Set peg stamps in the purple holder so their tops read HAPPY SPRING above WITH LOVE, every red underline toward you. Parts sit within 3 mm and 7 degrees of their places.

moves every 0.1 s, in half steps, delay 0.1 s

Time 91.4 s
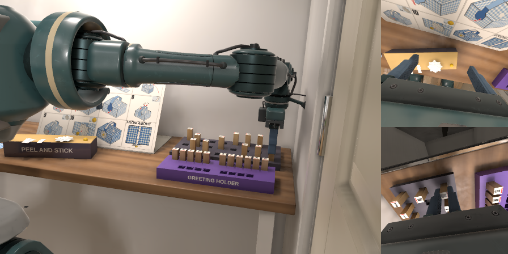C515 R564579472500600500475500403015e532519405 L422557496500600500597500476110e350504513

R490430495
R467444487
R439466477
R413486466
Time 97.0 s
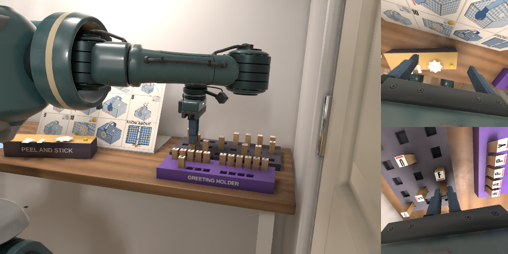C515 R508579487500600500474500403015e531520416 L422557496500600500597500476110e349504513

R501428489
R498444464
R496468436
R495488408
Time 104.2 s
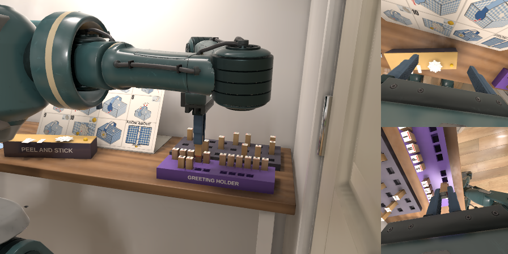C515 R511566446501600500474500403015e522517372 L422557496500600500597500476110e349504513

hold
R500504500
R500522500
R503542500
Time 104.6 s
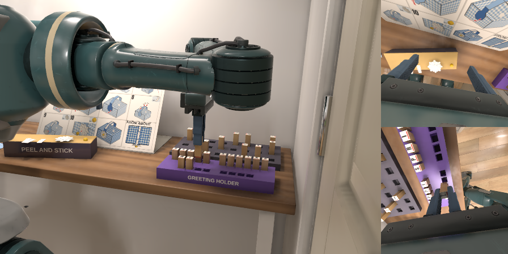C515 R511569446501600500474500403015e522517372 L422557496500600500597500476110e349504513

R503544500
R500538500501500501500
R499534501
R500532500
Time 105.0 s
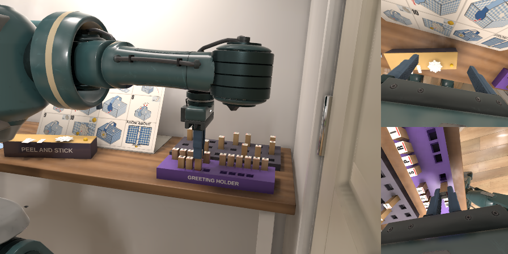C515 R511578446500600500474500403015e522516372 L422557496500600500597500476110e349504513

R500524500
R500516500500500500513
R500508500
hold
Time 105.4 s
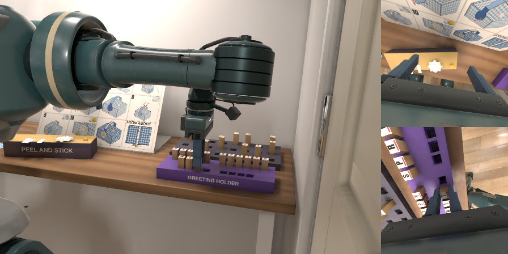C515 R511581446500600500474500403023e522516372 L422557496500600500597500476110e349504513

hold
R500496500
R500472500
R503450503e499508499
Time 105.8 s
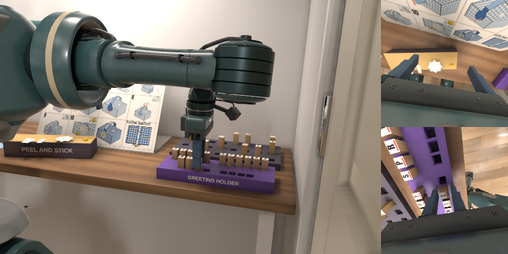C515 R511579446500600500474500403028e522516372 L422557496500600500597500476110e349504513

R522454515e507510510
R545472532
R574488552
R594498569
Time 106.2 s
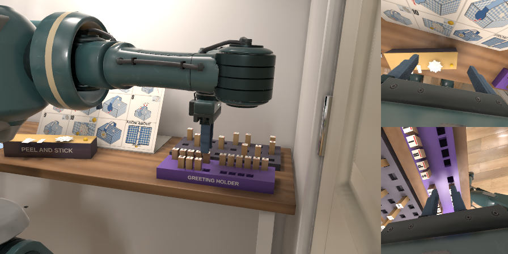C515 R518572451500600500474500403028e523517374 L422557496500600500597500476110e349504513

R602502575
R605502575
R605502575
R605504575
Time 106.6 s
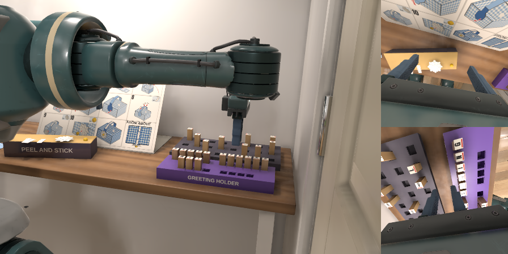C515 R540572466499600500474500403028e529517390 L422557496500600500597500476110e349504513

R605504575500500497500
R602504572
R582506558e501498588
R557510540e499496565
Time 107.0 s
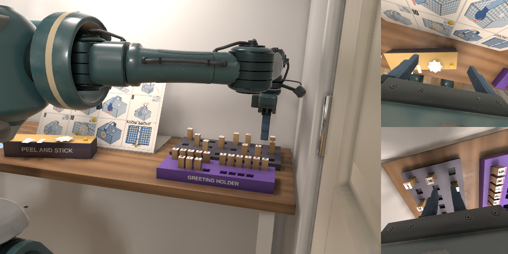C515 R561573482499600500474500403028e532518411 L422557496500600500597500476110e349504513

R530506521
R511502506
hold
hold
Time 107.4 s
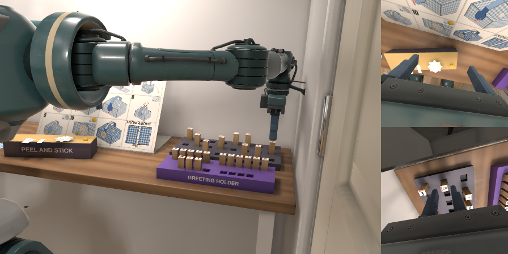C515 R567574485500600500474500403028e531517420 L422557496500600500597500476110e349504513

R501520501
R501538501
R500538500
R500526500500500500472
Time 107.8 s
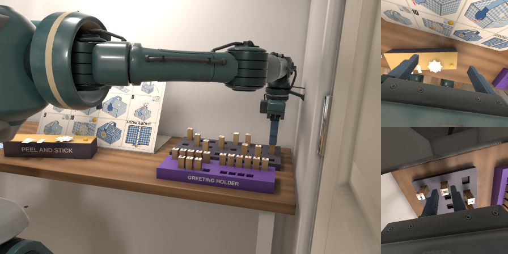C515 R567579486500600500474500403028e531518420 L422557496500600500597500476110e349504513

R500512500
R500504500
hold
R500498500
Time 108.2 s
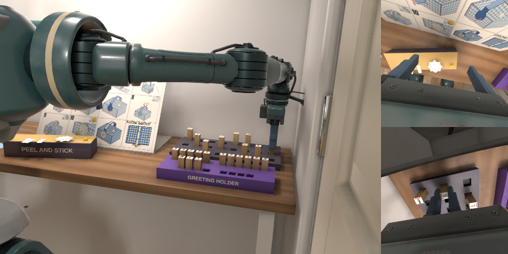C515 R567582485500600500474500403015e531519420 L422557496500600500597500476110e349504513

R500480500
R500456500500498500500
R497434497500484500500
R493428493500466500500
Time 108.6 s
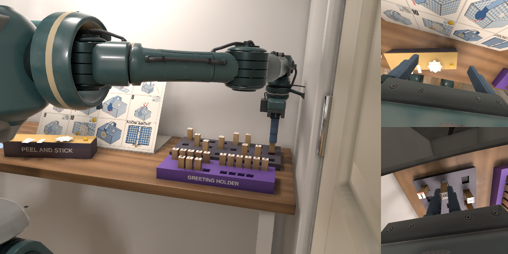C515 R567575485500600500476500403015e531518420 L422557496500600500597500476110e349504513

R481444485500452500500
R469468474499440499500
R457488464499424499500
R447498456500410500500
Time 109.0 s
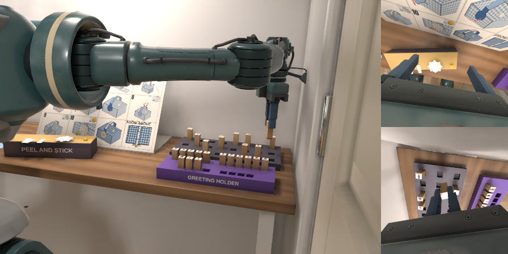C515 R562565481501600500516500401015e532516414 L422557496500600500597500476110e349504513

R442502453499404501500
R442500453499402501500
R442502453499402501500
R442502453499400501500
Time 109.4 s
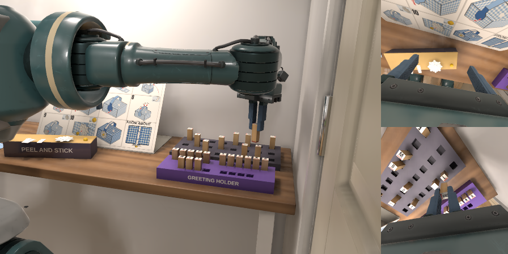C515 R550565471501600500577500437015e531516400 L422557496500600500597500476110e349504513

R443502455499402501500
R443502455500402500500e489504448
R444502453500402500500e484508450 Le499502501
R444502453499402501500
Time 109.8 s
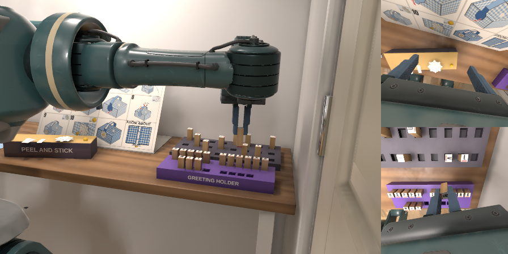C515 R537565461501600500600499506015e529516388 L422557496500600500597500476110e349504513

R443502455499402501500
R443504455500402500500
R443502455500402500500
R446502455500404500500e478506461
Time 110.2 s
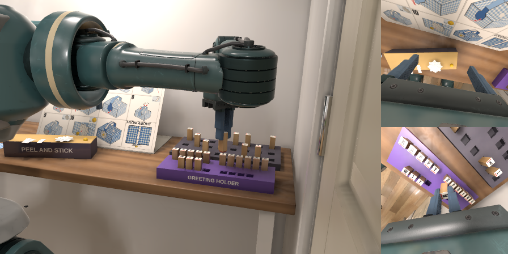C515 R525566451500600501570499571015e525517378 L422557496500600500597500476110e350504513

R458504465500424500500e482508471
R470506476500448500500e487506479
R484504488499472501500e494502487
hold
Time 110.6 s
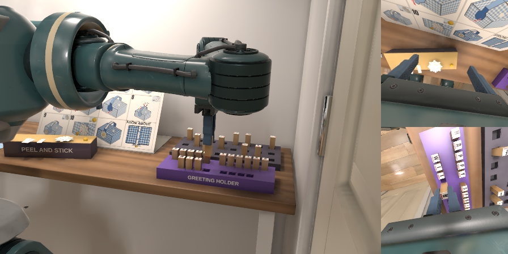C515 R516567445500600500526500597015e521519370 L422557496500600500597500476110e350504513

hold
hold
R500522500
R499544499
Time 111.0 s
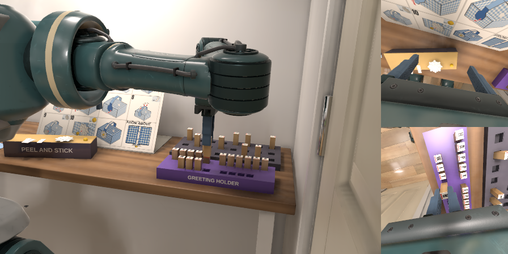C515 R516568445500600500526500597015e521518370 L422557496500600500597500476110e350504513

R499548499
R500538500
R500534500
R500532500
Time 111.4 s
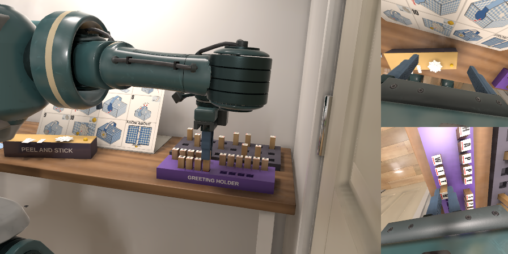C515 R516577444500600500526500597015e521518370 L422557496500600500597500476110e350504513

R500526500
R500518500501500499513
hold
R500502500500500500500
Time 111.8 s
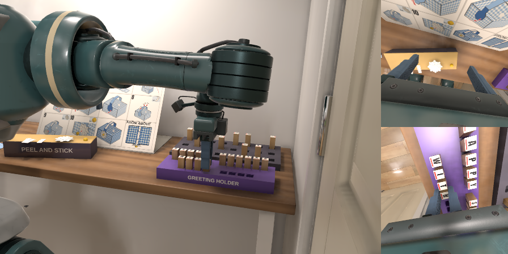C515 R516582444500600500526500597022e521517370 L422557496500600500597500476110e350504513

hold
R500494500
R500470500e497510497
R503450503500504500500
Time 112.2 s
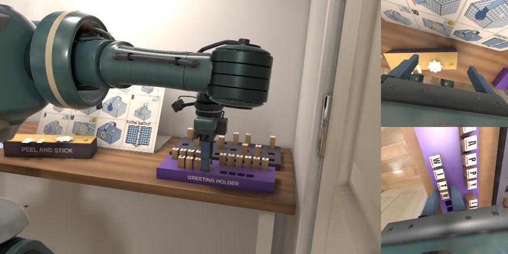C515 R516581444500600500526500597028e521517370 L422557496500600500597500476110e350504513

R519454515500522500500
R539472532500546500500
R563488549499572501500
R582498564499594501500
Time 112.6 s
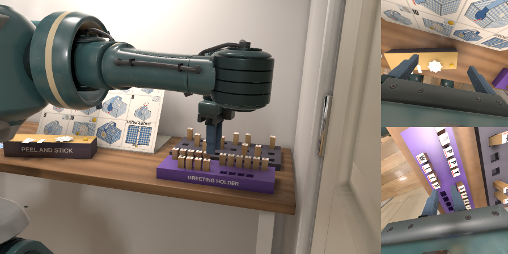C515 R524572451500600500556500583028e524518376 L422557496500600500597500476110e350504513

R588502571500604500500
R590504573501606499500
R590504573501606499500
R587506570500602500500
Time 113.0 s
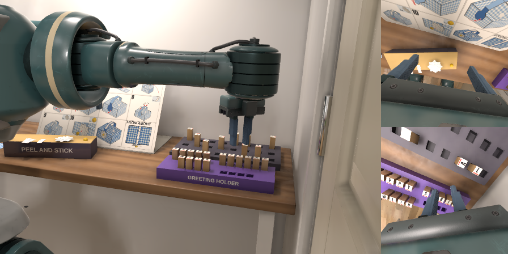C515 R541573464500600500596500529028e529517388 L422557496500600500597500476110e350504513

R569508556500582500500
R548508538500556497500
R525504518500530497500
R508502506
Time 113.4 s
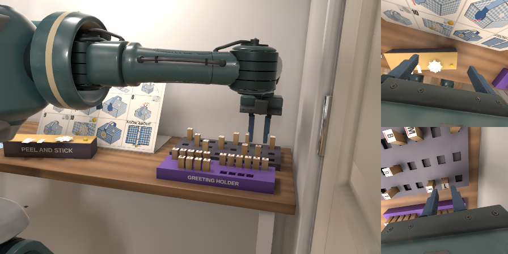C515 R554574474500600500597500476028e531517402 L422557496500600500597500476110e350504513

hold
hold
R500520500500500500500
R500538500
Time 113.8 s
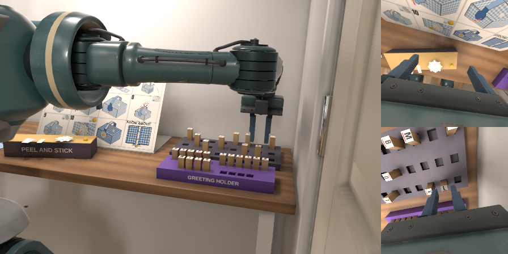C515 R554576475500600500597500474028e531517403 L422557496500600500597500476110e350504513

R500538500
R500526500500500500472
R499514499
hold
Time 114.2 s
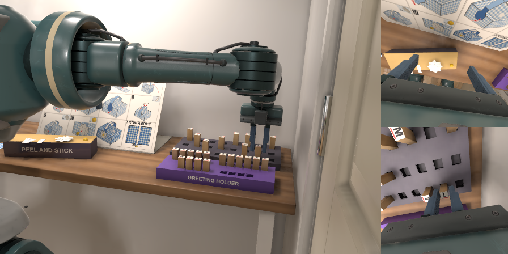C515 R554582475500600500597500474017e532518404 L422557496500600500597500476110e350504513

hold
R500498500
R500480500
R500456500
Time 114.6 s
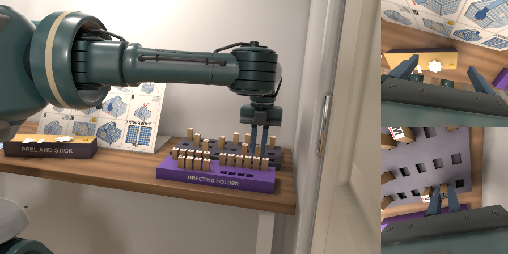C515 R554581474500600500597500474015e531518404 L422557496500600500597500476110e350504513

R497436497
R492428491
R476444470
R457468447
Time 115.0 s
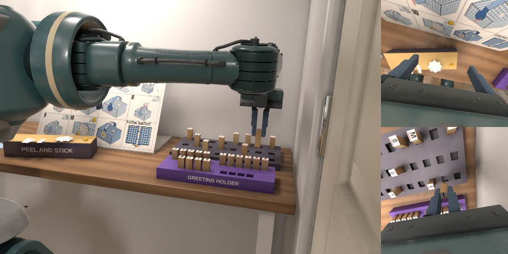C515 R553568473500600500597500474015e531517402 L422557496500600500597500476110e350504513

R437488425e483504416
R424498410e474512402 Le499504501
R420504402e464516398
R420506405
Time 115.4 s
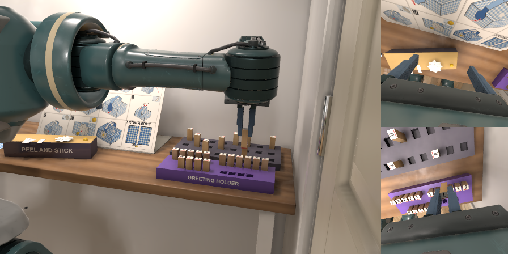C515 R539565456501600500597499474015e528517385 L422557496500600500597500476110e350505513

R435508424
R456508448
R479506473
R493502493
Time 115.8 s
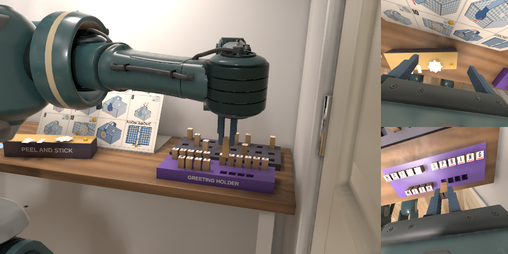C515 R527567442500600500597500474015e520519368 L422557496500600500597500476110e350505513

hold
hold
R500524500
R499544499
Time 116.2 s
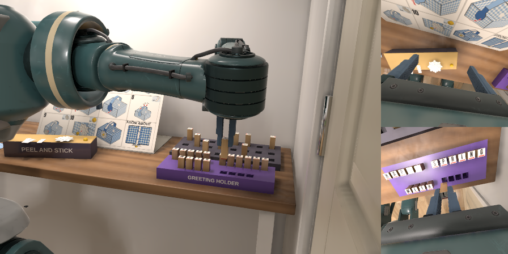C515 R527567442500600500597500474015e519519367 L422557496500600500597500476110e350505513

R499546499
R500538500e499506499
R500536500
R500532500
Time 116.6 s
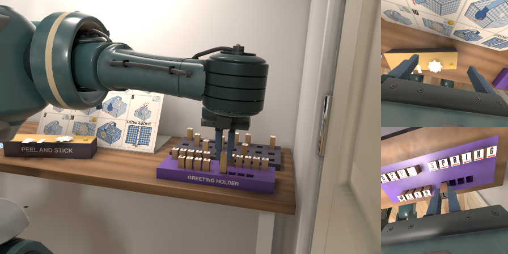C515 R527577441500600500597500474015e519519367 L422557496500600500597500476110e350505513

R499526501
R499518501501500501513
R500508500
hold
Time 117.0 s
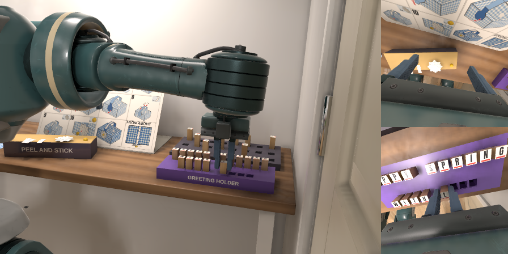C515 R526582442500600500597500474023e519519367 L422557496500600500597500476110e350505513

hold
R500496500
R500472500
R498450504
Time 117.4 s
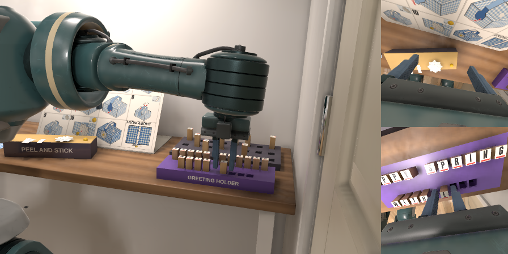C515 R527581441499600500597501474028e519519367 L422557496500600500597500476110e350505513

R493454525
R486472550499500499500
R480488580
R472496603
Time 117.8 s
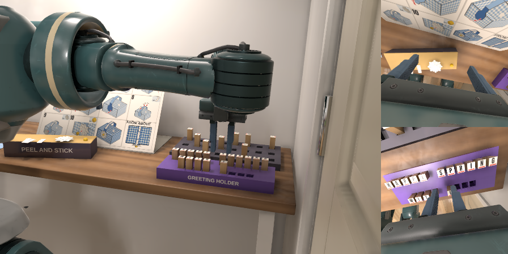C515 R524572452500600500597500474028e525518377 L422557496500600500597500476110e350505513

R469500614
R469502614
R469502614
R469502614e509488621 Le500500500
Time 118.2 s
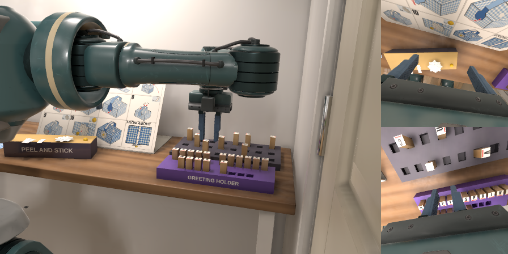C515 R517573477500600499597500474028e531517404 L422557496500600500597500476110e350505513

R469502614
R470500616
R469502614
R469504612
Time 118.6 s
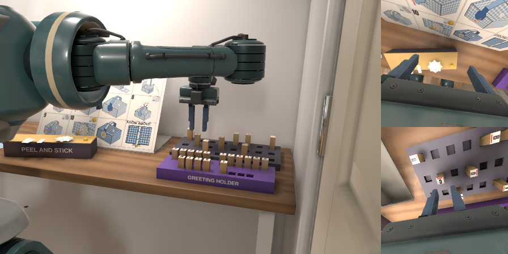C515 R510573502500600499597500474028e529515430 L422557496500600500597500476110e350505513

R476506589
R484508560e477496553
R494506529
hold
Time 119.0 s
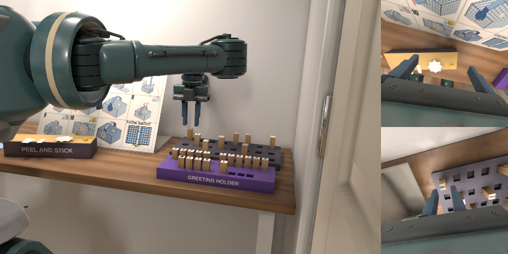C515 R506575516500600499597500474028e524515442 L422557496500600500597500476110e350505513

R500500500
hold
R500504500
R500520500
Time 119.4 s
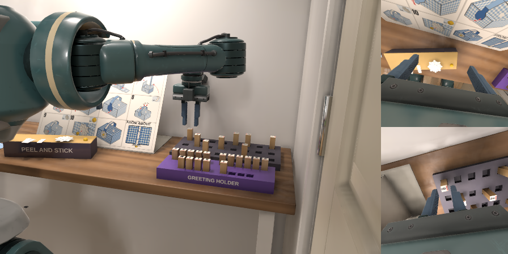C515 R506575516500600500597500474028e524515443 L422557496500600500597500476110e350505513

R500534500
R500536500
R500526500500500500472
R500514500
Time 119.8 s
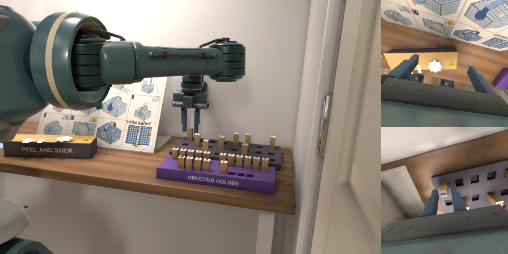C515 R506581516500600500597500474026e524517444 L422557496500600500597500476110e350505513

hold
hold
R500498500
R500480500
